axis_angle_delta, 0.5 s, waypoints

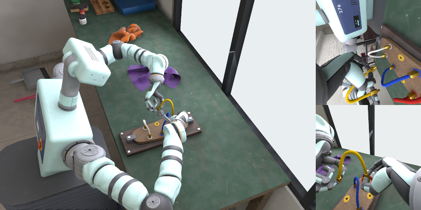R 507 -106 141, -14 73 -67, 98 19 0, 3, tips 15 27 91, 16 48 92, 6 37 53. L 465 -56 144, 22 -76 -61, 96 29 -2, 2, tips 15 -28 90, 16 -47 92, 5 -38 53. Base. Camera 149 -820 1084, 25 62 -74, 93 -38 0

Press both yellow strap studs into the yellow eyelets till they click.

right position: -0.2 0.3 -0.4; rotation: 0.01 0.02 -1.00 2.5; gripper: 0.0; thumb: 0.1 0.6 -0.3; index: 0.1 -0.5 -0.2; middle: 0.0 0.0 0.0
left position: 0.2 -0.3 -0.3; rotation: -0.25 -0.78 -0.58 1.5; gripper: 0.0; thumb: 0.2 -1.0 -0.4; index: 0.1 1.2 -0.7; middle: 0.0 0.0 0.0
base: 0.0 0.0 0.0
